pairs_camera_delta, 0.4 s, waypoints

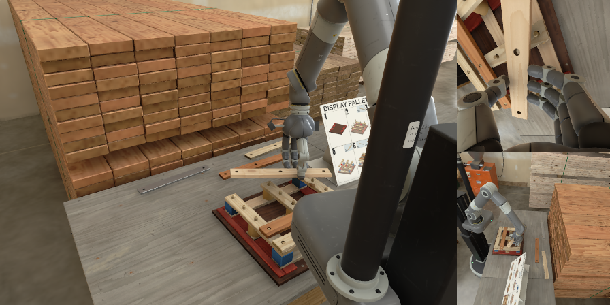R 222 48 1098, -1 97 23, -6 -23 97, 34, tips 0 -60 177, 30 -2 168, 0 -3 167, -30 -3 168. Base. Camera 701, 0 -88 -48

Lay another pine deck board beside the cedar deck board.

position x=+5 y=+34 z=-40 rotation rx=-0.9 ry=-20.8 rz=-11.6 grip=-15 thumb thumb_x=+0 thumb_y=+17 thumb_z=+0 index index_x=+0 index_y=-6 index_z=-3 middle middle_x=+0 middle_y=-7 middle_z=-4 ring ring_x=+0 ring_y=-6 ring_z=-3 | base forward=+0 left=+0 turn_left=+0.0
